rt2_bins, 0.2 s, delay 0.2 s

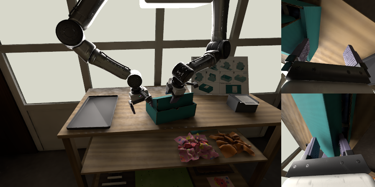R -99 9 137, 43 9 -90, -88 -17 -44, 53. L -94 170 83, 4 -21 -98, -19 96 -22, 94. Base. Camera -750 259 480, 90 -11 -43, -13 -99 -2

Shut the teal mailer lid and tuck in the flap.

0 125 127 122 131 121 128 33 128 128 128 128 128 128 0 128 128 128
